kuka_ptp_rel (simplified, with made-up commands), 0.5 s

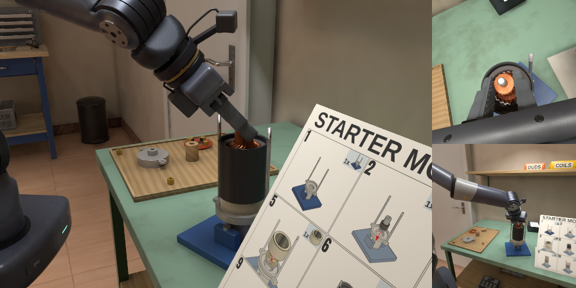R joints 20 15 88 38 48 119, 565 -77 203, 63 25 -73, 37 -93 0, 27. Torso joints 423. Camera 577 -656 394, -9 93 -35, 100 9 -1

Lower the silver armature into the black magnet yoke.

PTP_REL {A1 0.17, A2 0.25, A3 0.88, A4 1.19, A5 -0.86, A6 -1.30}
GRIP(0.5)
